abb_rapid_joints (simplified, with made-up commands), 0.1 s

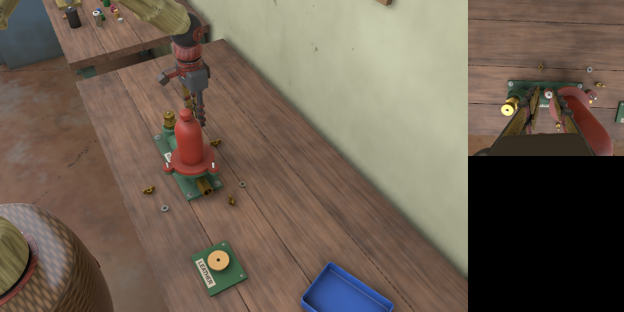R joints -7 27 29 81 0 42 23, 655 81 160, 1 0 -100, -27 -96 0, 29. Torso joints 356. Camera 100 -603 902, 49 48 -72, 67 -74 -3
MoveAbsJ [-7.3,26.9,29.2,81.2,0.1,42.0,22.8], v10, fine, tool0;
g_MoveTo 29.1;
Set_torso [355.6];

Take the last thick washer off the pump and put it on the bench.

MoveAbsJ [-7.3,24.7,30.6,84.1,0.5,40.0,22.2], v200, fine, tool0;
